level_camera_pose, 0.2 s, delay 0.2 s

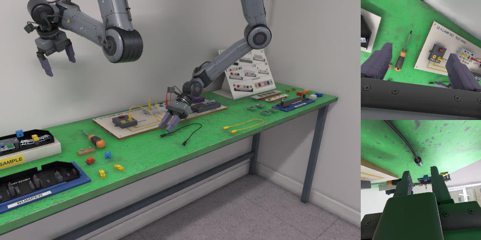R -52 480 1121, -53 64 -55, 72 -1 -70, 34. L -437 222 1082, 3 91 40, 57 -35 75, 94. Base. Camera 1320, 1 37 93, 100 -2 0
R487620530447564445572499430034 L391555520503591540557465575094 B500500500

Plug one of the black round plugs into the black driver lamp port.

R486625529447564445572500431000 L391555521
